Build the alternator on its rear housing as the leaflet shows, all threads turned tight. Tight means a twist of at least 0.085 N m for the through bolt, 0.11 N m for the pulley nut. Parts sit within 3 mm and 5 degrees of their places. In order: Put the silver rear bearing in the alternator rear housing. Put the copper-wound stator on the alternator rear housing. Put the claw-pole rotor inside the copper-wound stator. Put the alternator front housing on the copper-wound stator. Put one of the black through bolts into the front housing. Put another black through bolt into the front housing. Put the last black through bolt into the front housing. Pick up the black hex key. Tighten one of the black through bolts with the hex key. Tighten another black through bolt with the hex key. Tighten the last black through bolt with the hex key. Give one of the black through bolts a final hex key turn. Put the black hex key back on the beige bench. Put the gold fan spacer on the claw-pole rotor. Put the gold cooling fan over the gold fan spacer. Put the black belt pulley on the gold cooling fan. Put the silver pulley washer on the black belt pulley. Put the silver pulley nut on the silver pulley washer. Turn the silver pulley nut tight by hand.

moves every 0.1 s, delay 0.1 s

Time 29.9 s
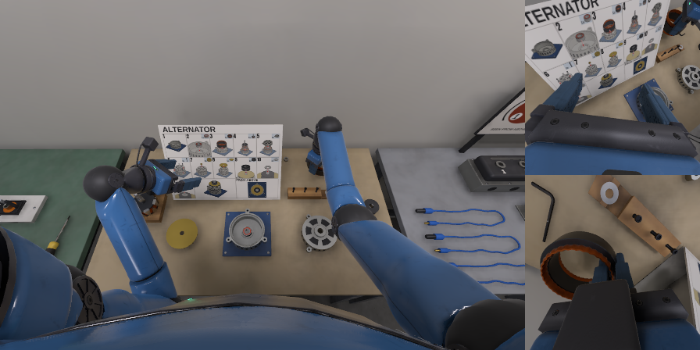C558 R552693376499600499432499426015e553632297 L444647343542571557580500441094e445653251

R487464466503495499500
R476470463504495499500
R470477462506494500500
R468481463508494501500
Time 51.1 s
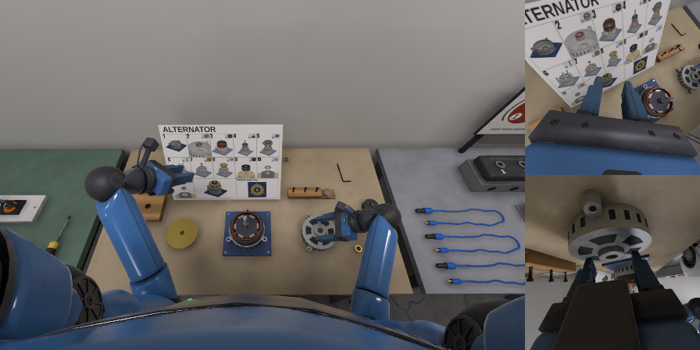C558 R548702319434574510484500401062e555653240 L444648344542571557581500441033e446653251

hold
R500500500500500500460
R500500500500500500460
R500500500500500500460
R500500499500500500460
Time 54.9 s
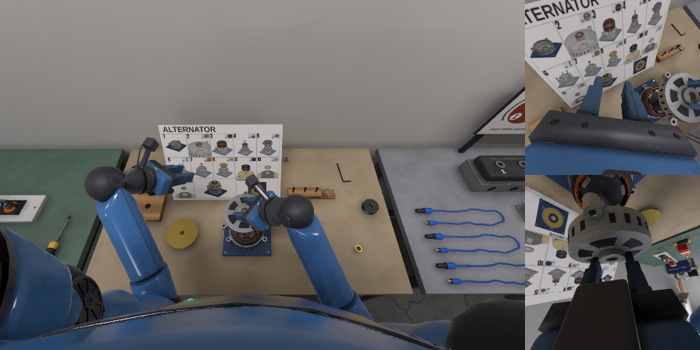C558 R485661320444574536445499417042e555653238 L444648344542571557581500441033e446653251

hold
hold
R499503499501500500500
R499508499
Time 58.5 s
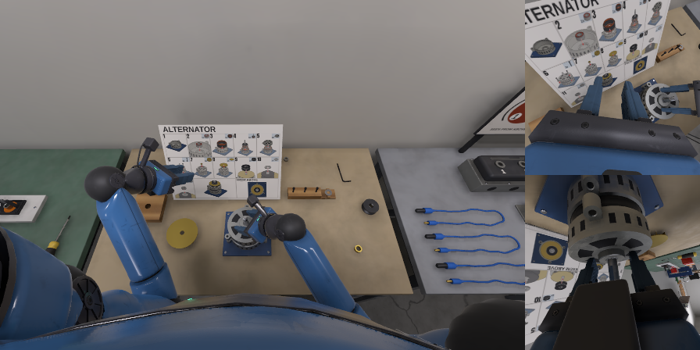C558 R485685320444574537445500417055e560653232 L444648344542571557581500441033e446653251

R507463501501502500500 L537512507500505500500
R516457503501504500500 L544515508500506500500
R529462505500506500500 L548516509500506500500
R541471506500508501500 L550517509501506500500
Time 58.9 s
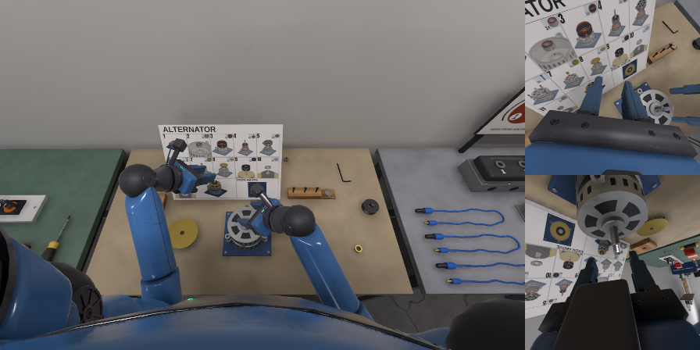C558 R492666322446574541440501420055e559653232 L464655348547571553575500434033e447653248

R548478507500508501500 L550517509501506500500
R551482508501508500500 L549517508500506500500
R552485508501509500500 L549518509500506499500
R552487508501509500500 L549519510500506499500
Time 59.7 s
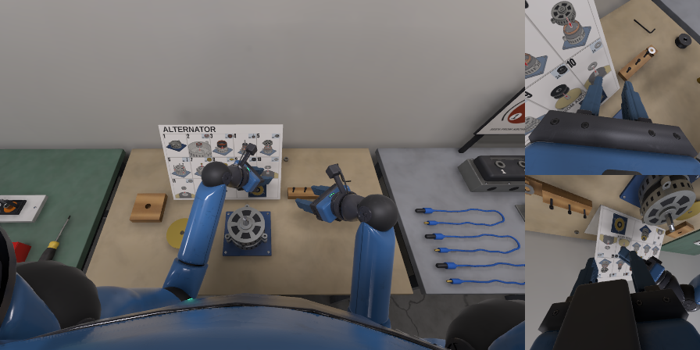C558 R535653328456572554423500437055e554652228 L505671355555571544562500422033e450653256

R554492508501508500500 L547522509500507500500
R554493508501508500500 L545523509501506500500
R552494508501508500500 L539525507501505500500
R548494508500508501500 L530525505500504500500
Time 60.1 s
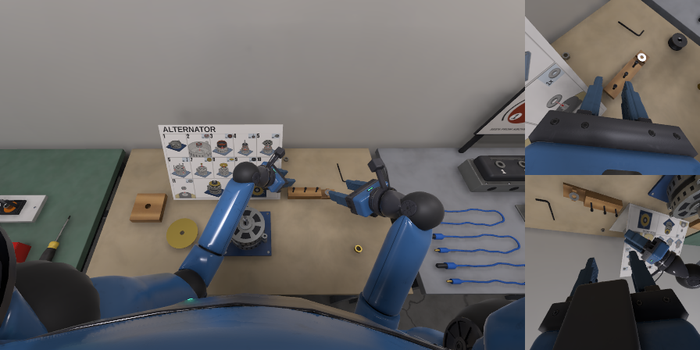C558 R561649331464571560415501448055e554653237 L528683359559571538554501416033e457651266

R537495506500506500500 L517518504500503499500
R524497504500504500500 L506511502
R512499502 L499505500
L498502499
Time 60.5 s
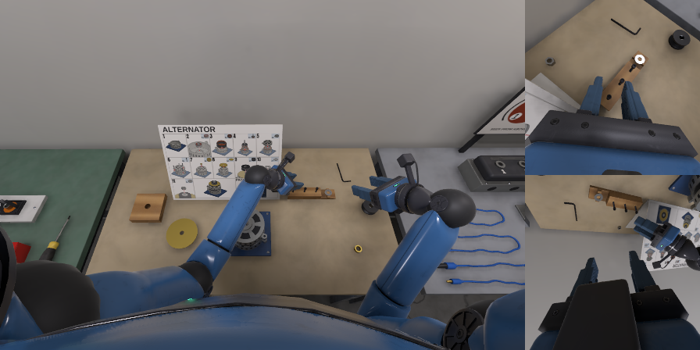C558 R572648333467571562412500453055e556653242 L532689360561570537551500414033e458650268

L499500500
hold
hold
hold
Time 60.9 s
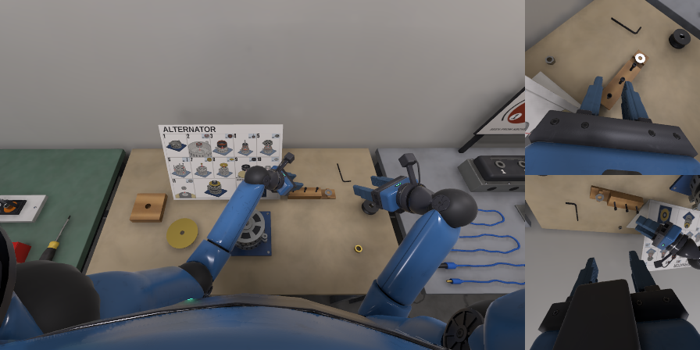C558 R573648334467571563412500453055e557653243 L532689361561570537551500414033e459650269

L500505500
L500510499499500501500
L501512499
L501512500
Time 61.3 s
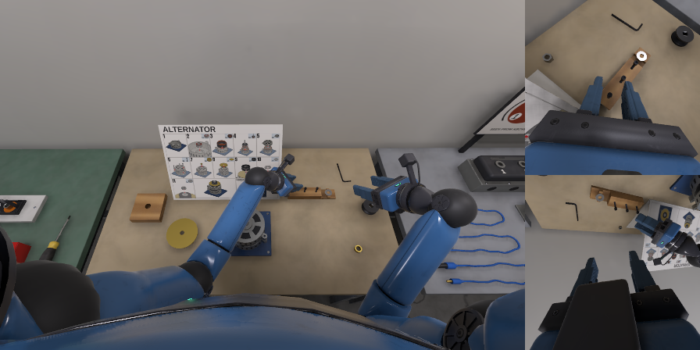C558 R573648333467571563412500453055e557653242 L532692360560571536551500414033e459650269

L500512500
L500511500
L499507500
L500502500
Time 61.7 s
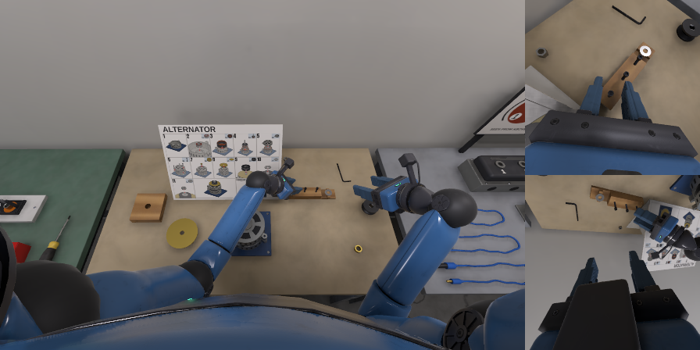C558 R573648333467571563411500453055e557653242 L532697360560571536551500414033e459650269

hold
L500500500500500500466
hold
hold
hold
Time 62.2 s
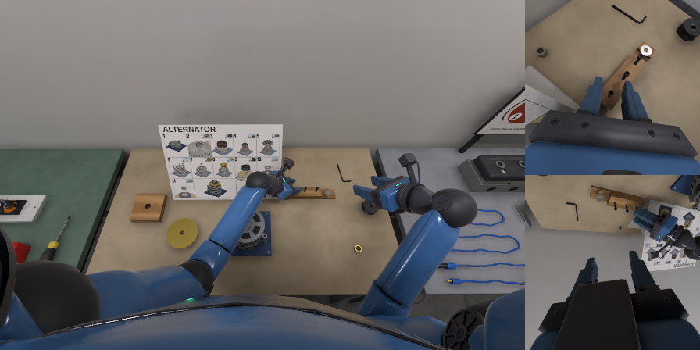C558 R573648333467571563412500453055e557653242 L532698361560571536552500414028e459650269

hold
hold
hold
hold
L500487500
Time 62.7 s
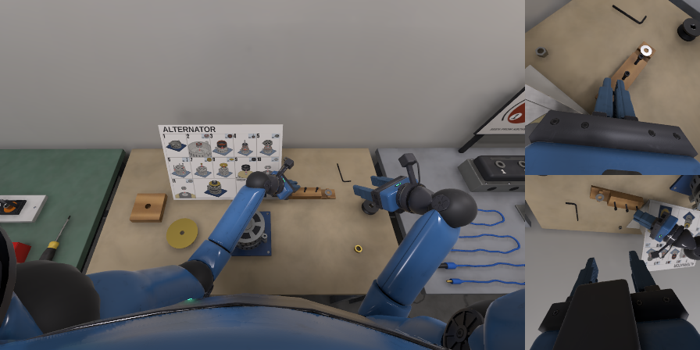C558 R573648333467571563411500453055e557653242 L532698361560571536552500414008e459650269

L498474499
L488466494500498500500
L477464488500497500500
L467467483500496500500
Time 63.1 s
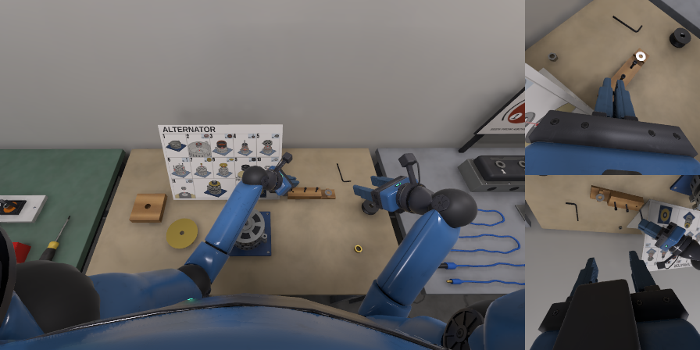C558 R573648333467571562412500453055e557653242 L528686359560571537553500415008e457650267

R499499499 L461472480500495500500
L458477478500495500500
L456480478500496500500
L455483478500496500500
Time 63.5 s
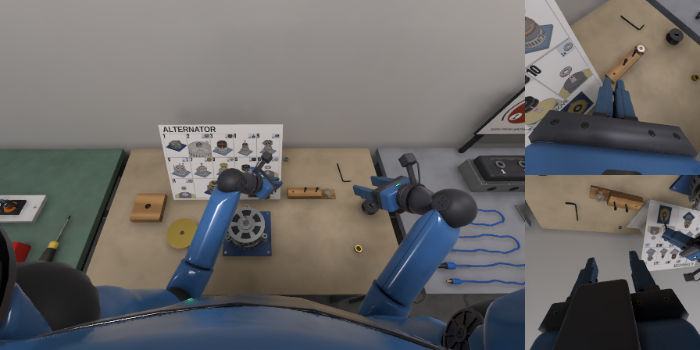C558 R573648333467571563412500453055e557653242 L511674350557571542559500419008e451653255

L455486477500495500500
L459495479500495500500
L466503483500496500500
L480508490
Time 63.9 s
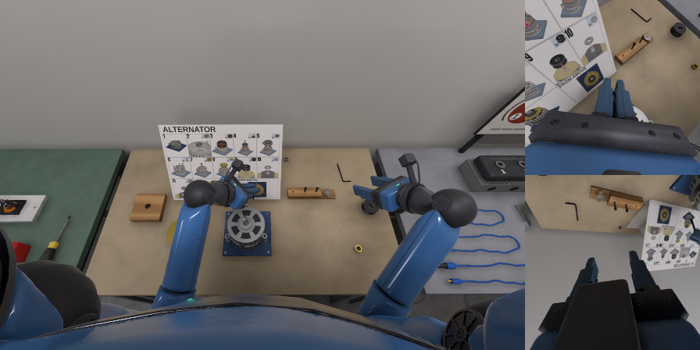C558 R573648333467571563412500453055e557653242 L492669340554571546565500424008e446653241

L493509496
L498507500
L500503501
hold
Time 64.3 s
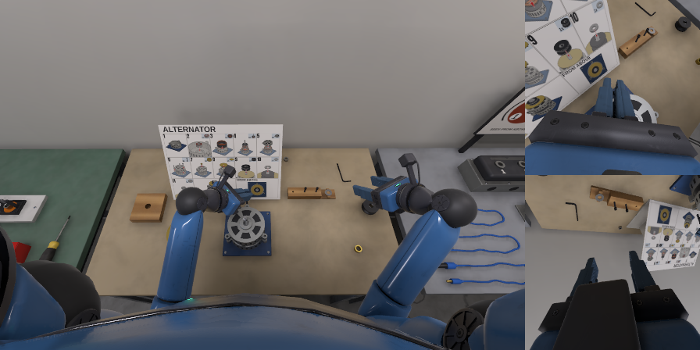C558 R573648333467571563412500453055e557653242 L489673339553571546565500424008e445652235

hold
hold
hold
L499504500
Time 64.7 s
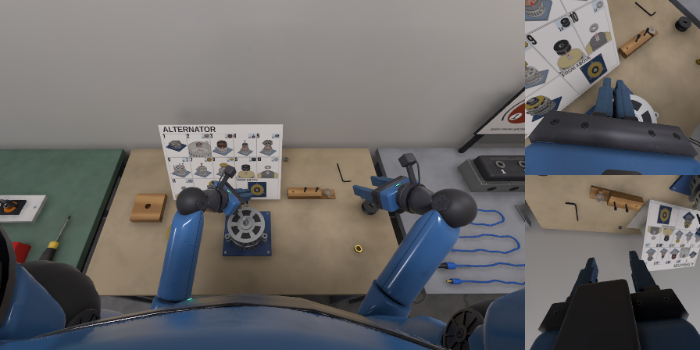C558 R573648333467571563412500453055e557653243 L489673339553571546565500424008e445652235

L499507499
L500508499
L500508500
L499510500
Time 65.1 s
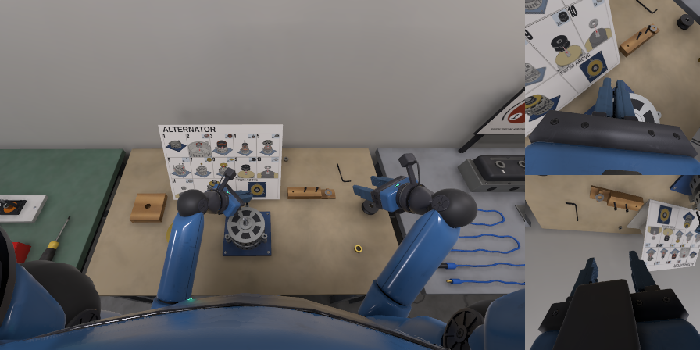C558 R573648333467571563411500453055e557653242 L488676338553571546565500424008e445652234

L499512499
L500513499
L500513500
L500512500
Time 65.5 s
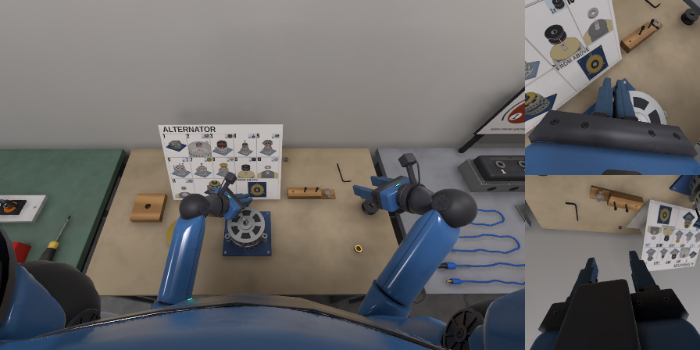C558 R573648333467571563411500453055e557653242 L488681338553571546565500424008e445652233

L500510500
L500506500
hold
hold
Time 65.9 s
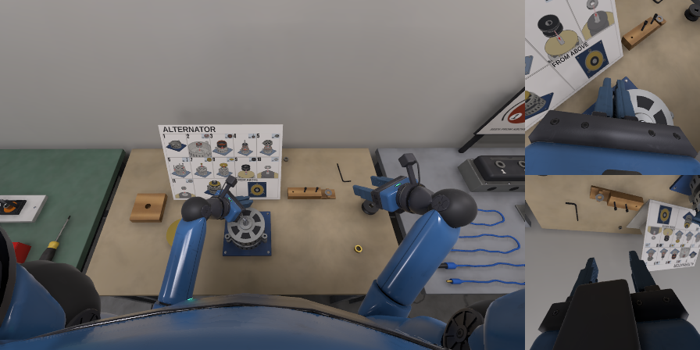C558 R573648333467571563411500453055e557653242 L488685338554571546565500424008e445652233

hold
L500499500500499500512
hold
hold
hold
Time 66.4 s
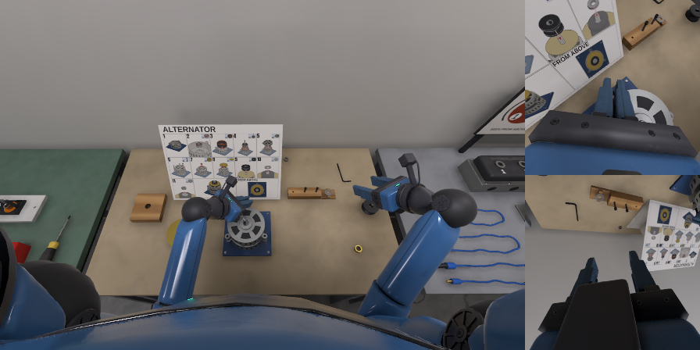C558 R573648333467571563411500453055e557653242 L488685338553571547566500425008e445652232

hold
hold
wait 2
R493506506500500499478 L498490500
R485514513 L493480501500499500500
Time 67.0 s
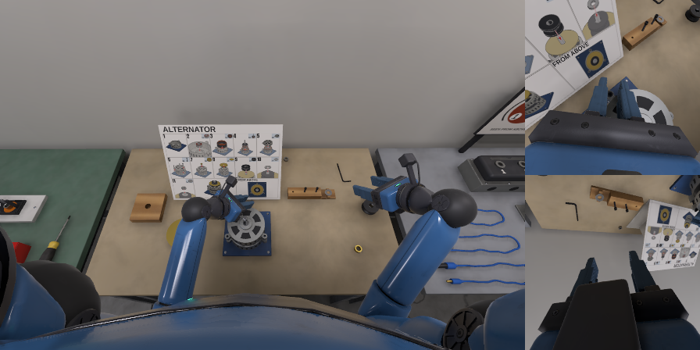C558 R573648333467571563411500453055e557653242 L488685338553571547566500425020e445652232

R477521518500499500500 L483474503500497500500
R473526523500499500500 L473471504499496500500
R471529525499499500500 L467470504499495500500
R470530525499499500500 L464471505500495500500
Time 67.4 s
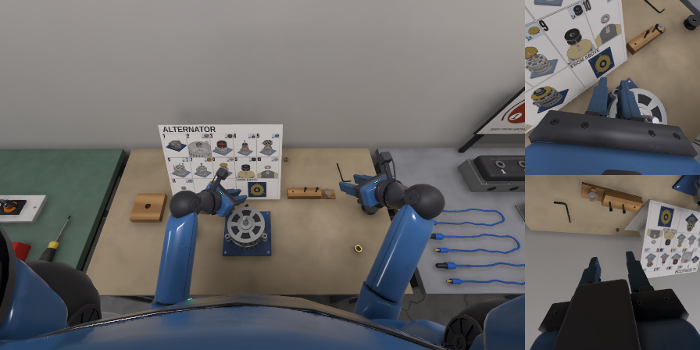C558 R563657341467571562412500452038e555653241 L481674339551571548569500427020e446652234

R470531525500499499500 L462472505500495500500
R471532525500498499500 L461472505500495500500
R472533524 L461473505500495500500
R474534522499499500500 L461475506500495500500
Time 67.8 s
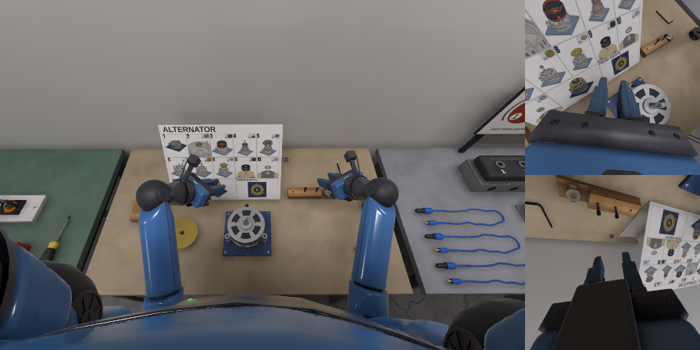C558 R550671353466572560413501450033e555653243 L464661341548571552574499433020e449653239

R479533518499499500500 L463477505500495500500
R486530513 L467479504500495500500
R493521506 L476484503
R498510501 L485489502500498501500
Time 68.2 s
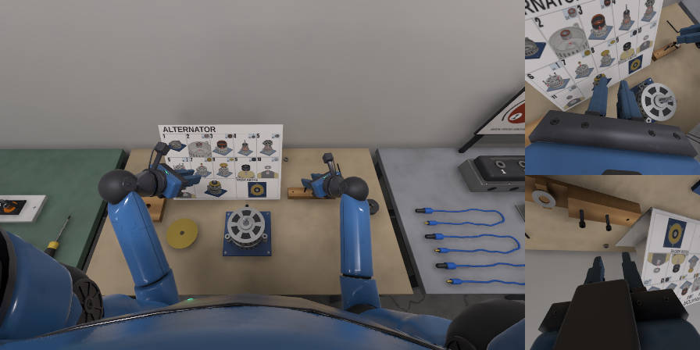C558 R541686360465573559414500449033e555653247 L448651343544570556579499439020e447653248

R500504500 L492495501
R501502500 L498499500500499500500
hold
hold
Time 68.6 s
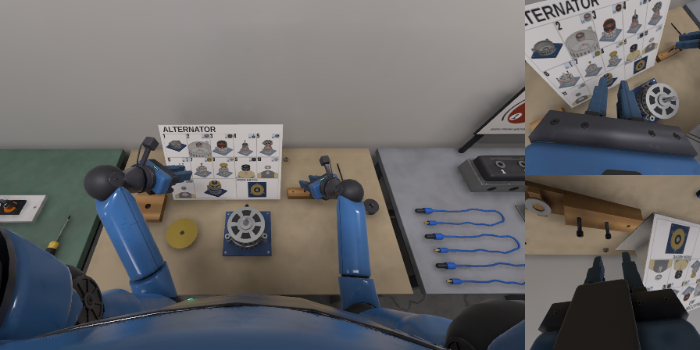C558 R540689361465573559414500449033e555653247 L444648344542571557581499441020e445653252

hold
R500505500500499500500
R499510500
R499511500
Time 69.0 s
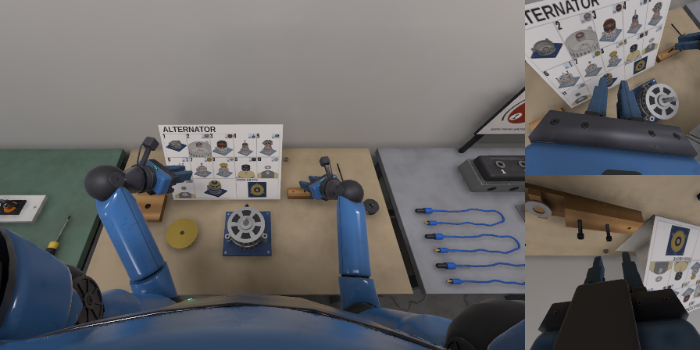C558 R540691361465573559414500448033e555653247 L444648344542571557581500441020e446653251

R500511500
R500513500
R500512500
R500507500
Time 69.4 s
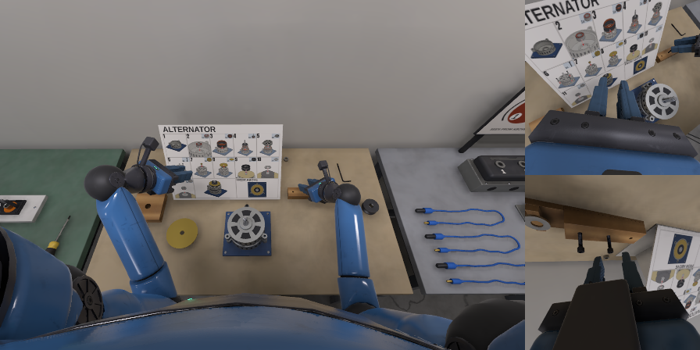C558 R540696361465573559414500448033e555653247 L444648344542571557581500441020e445653251

hold
hold
R500500500500500500468
hold
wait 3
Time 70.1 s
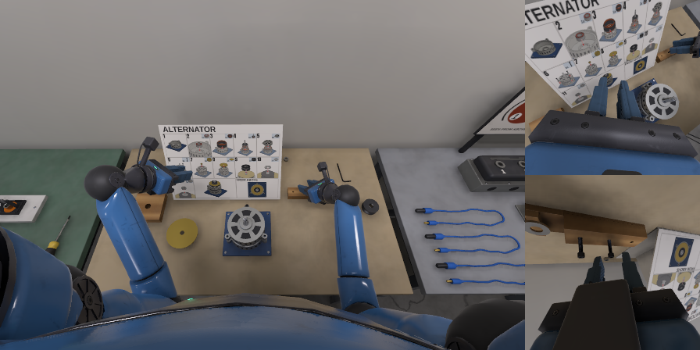C558 R540697361465573559414500448021e555653247 L444648344542571557581500441020e445653251

hold
hold
hold
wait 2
R500488499
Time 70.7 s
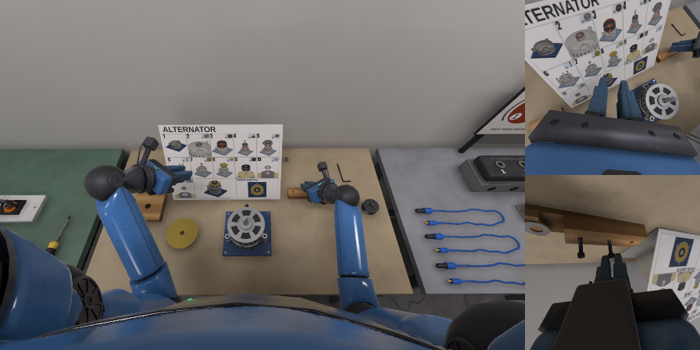C558 R540697361465573559414500448009e555653247 L444648344542571557581500441020e445653251

R498477499500499500500
R488470498500496500500
R476468495500493500500
R465472490500490500500
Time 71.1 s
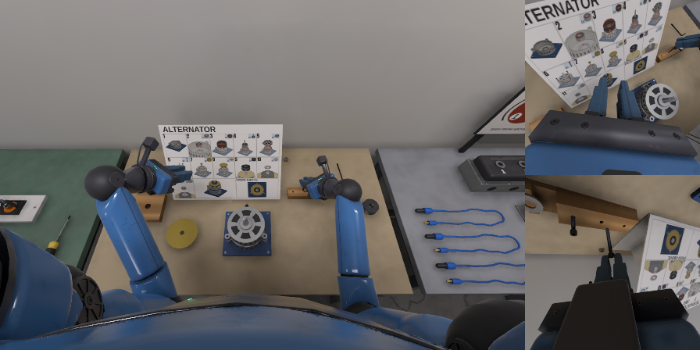C558 R536687361463573557416500445009e555653247 L444648344542571557581500441020e445653252

R458476486500488500500
R455479483500488500500
R456481480500488501500
R457483477499488501500
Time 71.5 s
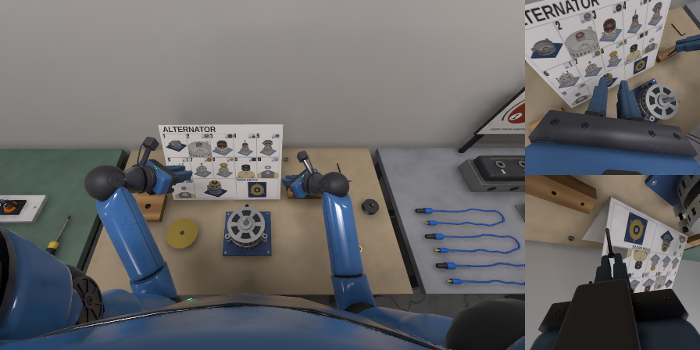C558 R518677354454573550427501432009e554653247 L444648344542571557581500441020e446653251

R457484475499488501500
R458485474500488501500
R459486472500488500500
R460487469500488500500
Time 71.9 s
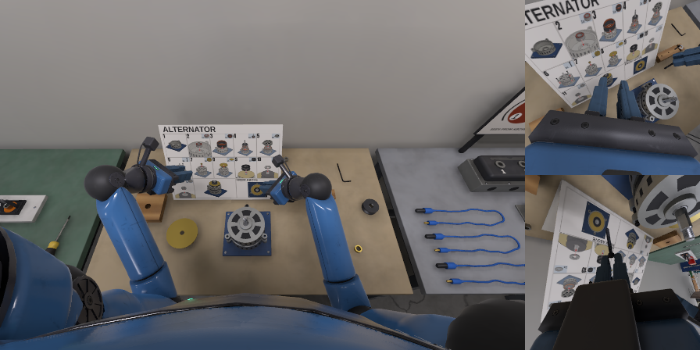C558 R499670343445573540441500419009e553653246 L444648344542571557581500441020e445653251

R461489467500487500500
R463491465500487501500
R465493464499488501500
R466498462500488500500
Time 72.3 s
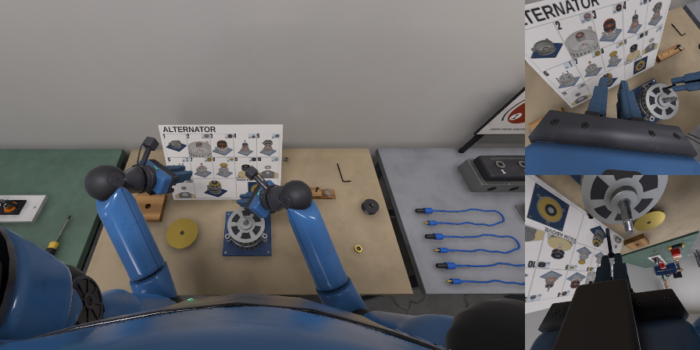C558 R482665327439573529457500410009e552653245 L444648344542571557581500441020e446653252

R469504462500487500500
R478512468500489500500
R487519476500491500500
R494517487 L500499500
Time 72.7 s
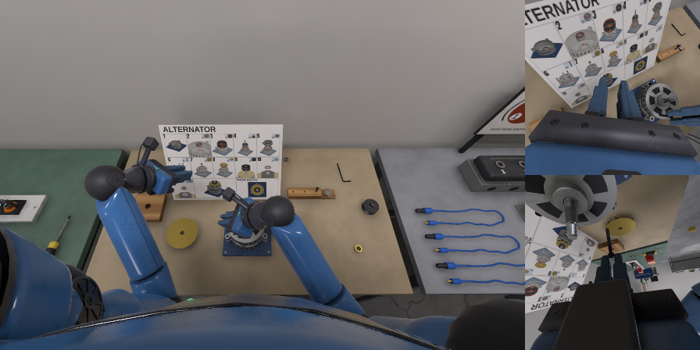C558 R470668312435574519473501404009e553653242 L444648344542571557581500441020e446653252

R499509496499498501500
R501505500
R500502501500500500500
hold
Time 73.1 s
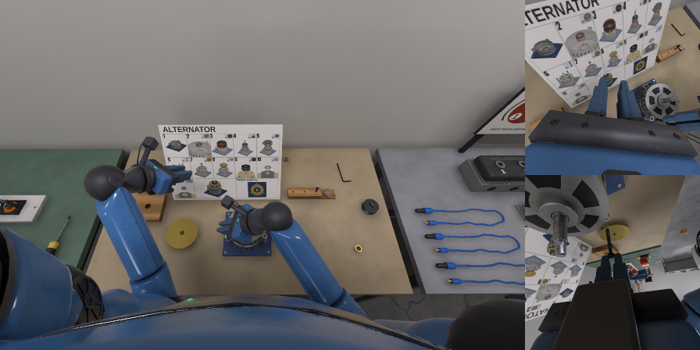C558 R469673310434573516477500403009e554653240 L444648344542571557581500441020e445653252

hold
hold
R500503500
R500507501
R500508501
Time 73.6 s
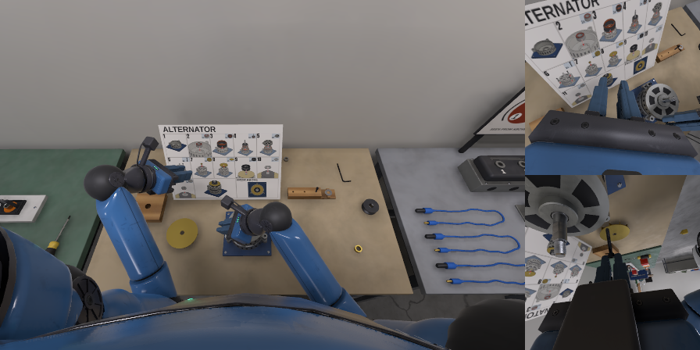C558 R469673310434573516476500403009e554653240 L444648344542571557581500441020e445653252

R500508501
R500510500
R500512499
R500513499
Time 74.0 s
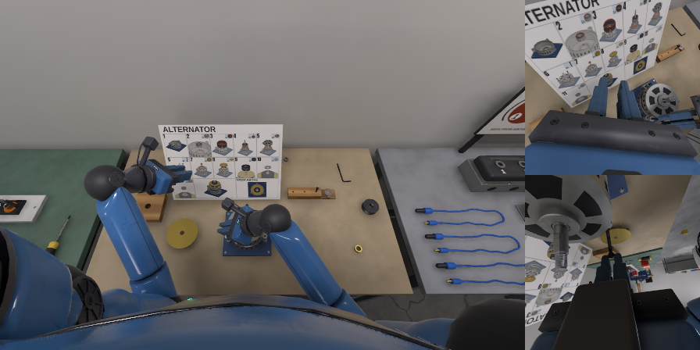C558 R469678311434573516476500403009e555653239 L444648344542571557581500441020e445653252

R500512500
R501512500
R501510500
R500506500
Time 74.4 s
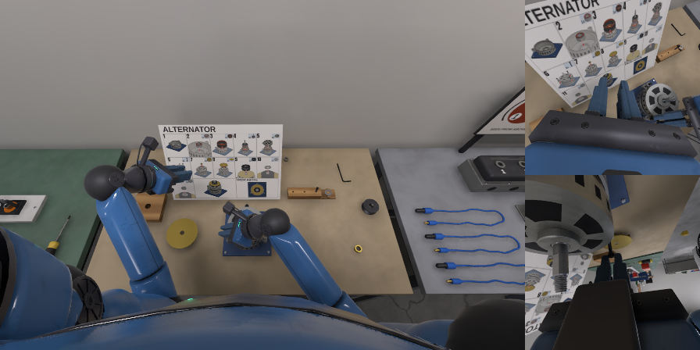C558 R469683311434573516476500403009e555653238 L444648344542571557581500441020e445653252

hold
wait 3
R500500500500500500511
hold
hold
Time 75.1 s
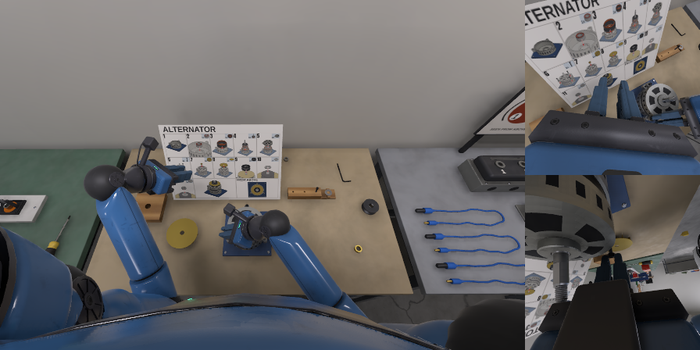C558 R469685311434573516476500403009e556653238 L444648344542571557581500441020e445653252

hold
hold
hold
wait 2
R501488501500502500512
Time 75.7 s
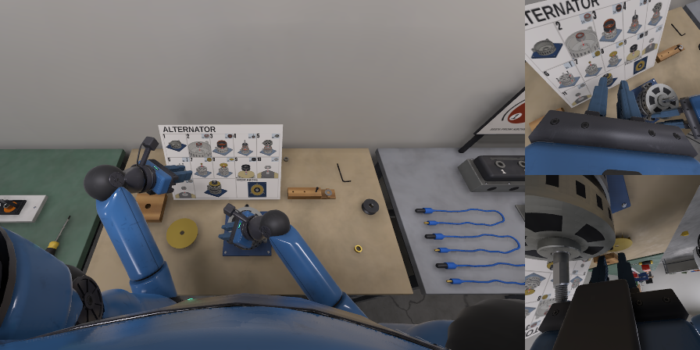C558 R469685311434573516476500403020e556653238 L444648344542571557581500441020e445653252

R503475502500504500500
R507464505501506500500
R513458509500509500500
R522459515500511500500
